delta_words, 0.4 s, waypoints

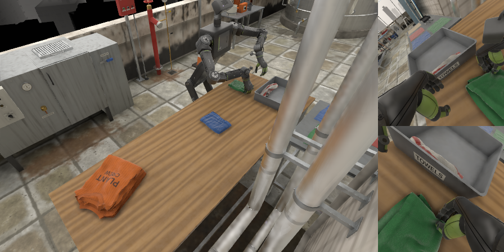R 479 1090 1616, -22 89 40, 74 42 -53, 2, tips 16 42 122, 22 59 125, 4 60 125, -12 55 122, -28 57 109. L 613 992 1746, -14 99 2, -62 -10 78, 43, tips 15 -18 124, 21 -76 125, 4 -76 125, -13 -77 122, -27 -78 109. Base. Camera 1113, -3 68 73, 100 4 0

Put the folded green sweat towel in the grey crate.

R left 1 up 6 tipaway 3 ccw 3 tipright 7 close 2t500509497i498492497m500495498r500499500l501499500 L left 16 down 14 near 21 tipaway 1 open 1t500500500i500499500m500500500r500500500l500499500 B500500500
